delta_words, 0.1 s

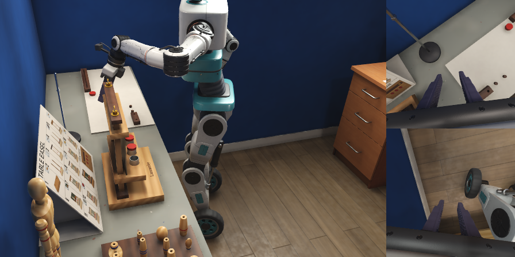R 94 1261 2054, 0 100 0, -4 0 -100, 36. L -357 742 1400, -37 93 7, 19 1 98, 45. Base. Camera 1728, 1 54 84, 100 -3 0

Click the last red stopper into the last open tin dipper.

L left 1 down 1 away 3 B500500500
